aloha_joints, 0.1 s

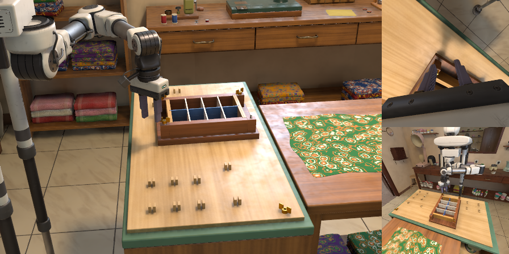R joints -76 91 86 142 86 91 65, 542 24 104, 0 0 -100, -75 66 0, 40. Torso joints 602. Base. Camera 572 -1278 743, 6 88 -46, 100 -8 -2
[-1.319, 1.595, 1.494, 2.472, 1.497, 1.596, 1.132, 0.36, 0.602, 0.000, 0.000, 0.000]

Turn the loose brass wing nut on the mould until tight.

[-1.359, 1.598, 1.497, 2.458, 1.497, 1.593, 1.045, 0.36, 0.602, 0.000, 0.000, 0.000]
